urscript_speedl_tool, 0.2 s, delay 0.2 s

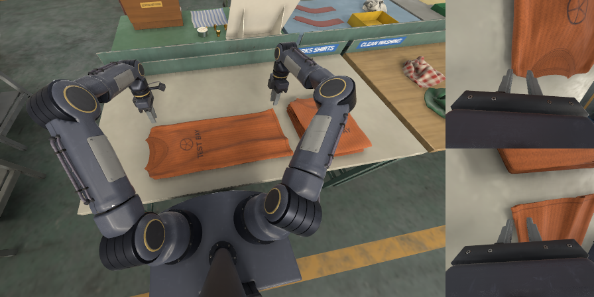R 263 589 598, 4 98 -20, 17 -21 -96, 28. L -330 589 484, 3 98 -20, 17 -21 -96, 28. Base. Camera 672, 0 88 48, 100 0 0

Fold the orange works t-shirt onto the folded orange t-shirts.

speedl(in_tool([-0.048, 0.005, -0.009, 0.03, 0.03, -0.25]), a=5) # right
rq_move(175) # right
speedl(in_tool([0.040, 0.038, 0.003, 0.04, 0.03, -0.24]), a=5) # left
rq_move(176) # left
set_base([0.000, 0.000, 0.00])
